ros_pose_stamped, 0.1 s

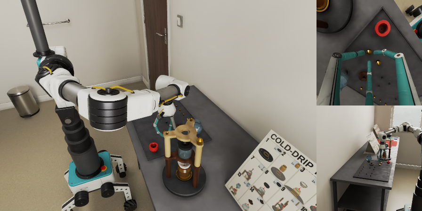R 482 -318 819, 0 0 -100, -26 96 0, 33, tips 0 -23 199, 20 11 199, -20 12 199. Base. Camera 230 -982 1497, 25 78 -57, 94 -34 -5
pose: {position: {x: 0.4815, y: -0.3182, z: 0.8191}, orientation: {x: 0.133, y: -0.991, z: -0.001, w: 0.000}}
gripper: {position: 0.0329}
thumb: {thumb_x: 0.0000, thumb_y: -0.0229, thumb_z: 0.1992}
index: {index_x: 0.0198, index_y: 0.0112, index_z: 0.1993}
middle: {middle_x: -0.0198, middle_y: 0.0115, middle_z: 0.1992}
base: {forward: 0.0000, left: 0.0000, turn_left: 0.000}

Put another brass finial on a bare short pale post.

pose: {position: {x: 0.4813, y: -0.3188, z: 0.8158}, orientation: {x: 0.133, y: -0.991, z: -0.001, w: 0.000}}
gripper: {position: 0.0328}
thumb: {thumb_x: 0.0000, thumb_y: -0.0230, thumb_z: 0.1992}
index: {index_x: 0.0196, index_y: 0.0115, index_z: 0.1990}
middle: {middle_x: -0.0195, middle_y: 0.0116, middle_z: 0.1989}
